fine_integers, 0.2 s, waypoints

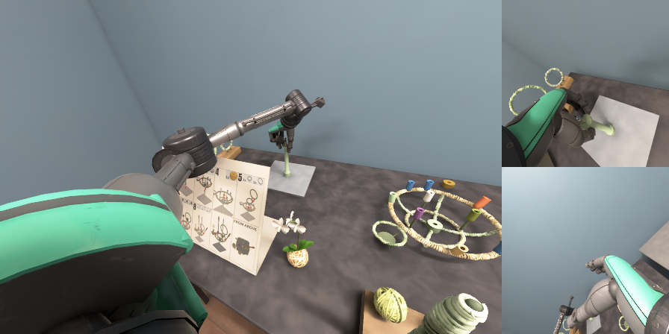R 471 -223 535, 12 99 4, 99 -12 -5, 96, tips 15 -12 123, 21 106 124, 4 106 125, -13 107 122, -28 104 102. L 634 477 156, 1 -1 -100, -27 -96 1, 30, tips 15 -24 125, 24 -69 125, 7 -69 126, -10 -40 66, -22 -40 58. Base. Head 48 28. Camera 152 68 522, 48 66 -57, 73 -67 -15
47112,-22260,53490,-12866,-10817,-12809,9600,1496,-1204,12306,2111,10564,12424,396,10632,12533,-1254,10667,12163,-2811,10437,10222,63370,47655,15634,31051,-4242,169,3000,1459,-2430,12470,2404,-6937,12518,652,-6922,12552,-975,-4022,6572,-2179,-3954,5848,0,0,0,8429,4809

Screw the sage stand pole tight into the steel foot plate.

47103,-22271,53496,-12860,-10821,-12809,9600,1492,-1200,12307,2113,10562,12425,393,10631,12533,-1256,10666,12164,-2812,10435,10223,63320,47435,15589,31283,-1654,-16,2971,1471,-2435,12475,2405,-6930,12519,652,-6915,12555,-976,-4065,6612,-2167,-3963,5885,-2,-3,3,8415,4802
